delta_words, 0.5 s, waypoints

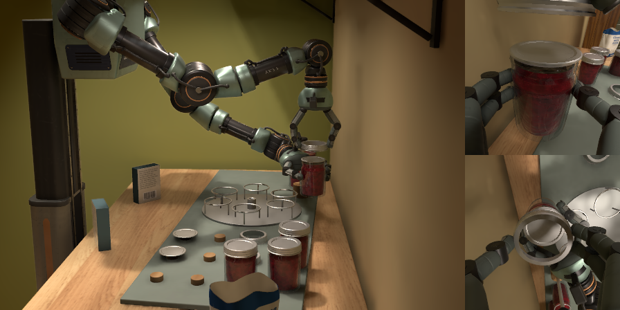R 215 342 1600, 0 100 0, -99 0 16, 64, tips 0 -40 145, 12 40 146, -12 41 147. L 213 433 1602, 34 12 -93, -94 0 -34, 61, tips 0 40 145, 12 -38 147, -12 -39 146. Base. Camera 587, 0 23 97, 100 1 0

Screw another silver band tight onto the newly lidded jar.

R right 1 down 7 away 1 ccw 2 close 14t500529493i500477496m500476496 L near 1 close 15t500463488i500530492m500530493 B500500500
